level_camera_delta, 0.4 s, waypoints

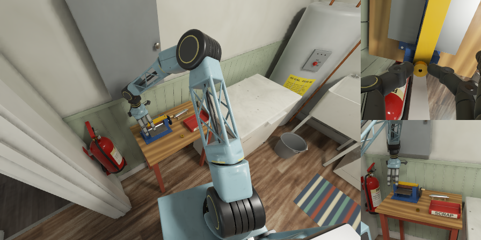R -268 753 639, 1 100 0, 71 0 -70, 23, tips 0 -24 175, 30 100 175, 0 21 178, -30 99 175. Camera 916, 0 75 67, 100 0 0

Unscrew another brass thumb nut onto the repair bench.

R503500501500527500504t500498500i500500500m500503500r500501500
